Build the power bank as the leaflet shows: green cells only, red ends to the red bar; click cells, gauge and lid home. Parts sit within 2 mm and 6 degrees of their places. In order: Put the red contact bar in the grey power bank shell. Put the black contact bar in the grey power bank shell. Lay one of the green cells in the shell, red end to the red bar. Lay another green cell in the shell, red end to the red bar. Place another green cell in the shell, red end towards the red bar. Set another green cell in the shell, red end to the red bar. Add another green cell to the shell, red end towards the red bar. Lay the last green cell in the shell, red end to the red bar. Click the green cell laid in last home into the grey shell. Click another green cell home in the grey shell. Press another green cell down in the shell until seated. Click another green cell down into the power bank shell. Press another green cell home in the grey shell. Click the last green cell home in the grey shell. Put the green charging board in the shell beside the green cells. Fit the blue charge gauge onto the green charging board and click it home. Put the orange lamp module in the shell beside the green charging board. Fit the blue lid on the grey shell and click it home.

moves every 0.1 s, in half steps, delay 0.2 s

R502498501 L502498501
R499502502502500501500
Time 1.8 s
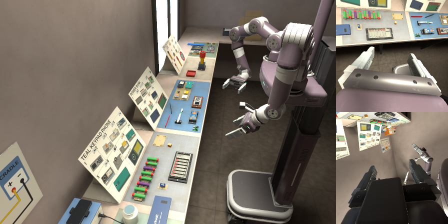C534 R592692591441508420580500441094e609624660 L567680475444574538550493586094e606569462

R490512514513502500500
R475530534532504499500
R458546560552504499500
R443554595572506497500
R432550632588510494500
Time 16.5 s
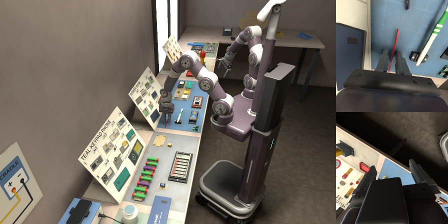C534 R602719712487592537534539415094e627619641 L489749590500600500598500479019e523633573

hold
L503494499
L503472499
L501446498501502503500
L494426486504514508500
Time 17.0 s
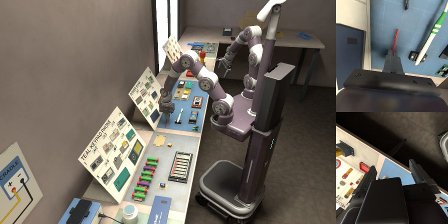C534 R602719712487592537534539415094e627619641 L490748590500600499598499479002e523633573

L487420469504530514500
L475436446502550526500
L466454427500568535500
L465470410491580537500
L469476396479586533500
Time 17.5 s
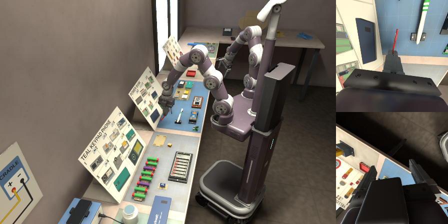C534 R603719712487592537534539415094e627619641 L484730580483598506583518447002e537620561

L477484386469586526500
L485490378461584517500
L494494377458582508500
L502498373455582503500
L510500373457580497500
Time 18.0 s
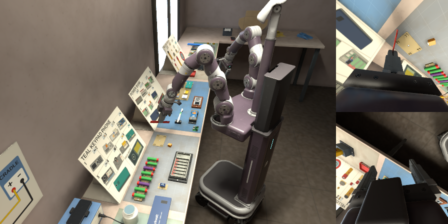C534 R602719712487592537534539415094e627619641 L479726550466594501516507402002e542617549

L518500374456580495500
L526500376457582491500
L536502377458582487500
L544506379460582481500
L550512386463584476500
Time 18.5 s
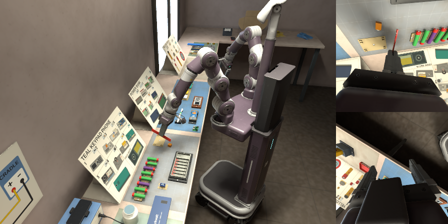C534 R602719712487592537534539415094e627619641 L484726518468594490444472422002e543617539

L556524394474588469500
L559534403484586464500
L561542418497580461500
L559546432505576464500
L547540450511560472500
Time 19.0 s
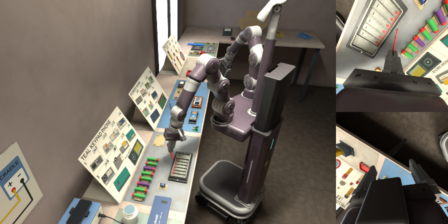C534 R602719712487592537534539415094e627619641 L496732494483598490403481483002e542621528

L533530466510544480500
L520516483505524489500
hold
hold
hold
